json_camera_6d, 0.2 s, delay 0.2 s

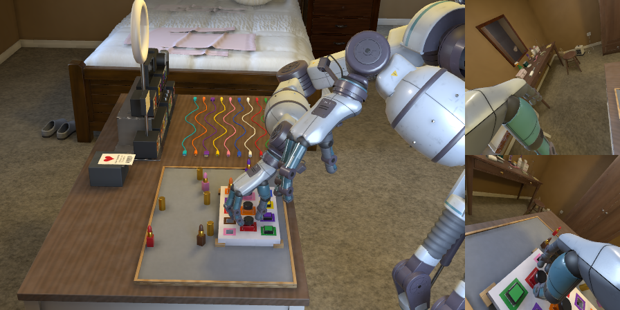R 47 177 1604, -2 88 47, -95 13 -27, 37, tips 21 28 153, 34 85 155, 9 85 155. L 146 43 1077, -2 89 46, 74 -30 60, 119, tips 22 14 152, 30 -130 154, 6 -130 154. Camera 962, 2 -89 -46
{"right": {"position": [0.047, 0.177, 1.604], "rotation": [0.300, 0.456, -0.838, -0.954, 0.125, -0.274], "gripper": 0.037, "thumb": [0.021, 0.028, 0.153], "index": [0.034, 0.085, 0.155], "middle": [0.009, 0.085, 0.155]}, "left": {"position": [0.146, 0.043, 1.077], "rotation": [-0.670, -0.350, 0.655, 0.742, -0.298, 0.601], "gripper": 0.119, "thumb": [0.022, 0.014, 0.152], "index": [0.030, -0.130, 0.154], "middle": [0.006, -0.130, 0.154]}}

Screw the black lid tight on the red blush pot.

{"right": {"position": [0.047, 0.176, 1.604], "rotation": [0.266, 0.461, -0.847, -0.964, 0.109, -0.243], "gripper": 0.045, "thumb": [0.021, 0.025, 0.153], "index": [0.034, 0.091, 0.155], "middle": [0.009, 0.091, 0.155]}, "left": {"position": [0.146, 0.043, 1.077], "rotation": [-0.670, -0.349, 0.655, 0.742, -0.299, 0.600], "gripper": 0.119, "thumb": [0.022, 0.014, 0.152], "index": [0.030, -0.130, 0.154], "middle": [0.006, -0.130, 0.154]}}
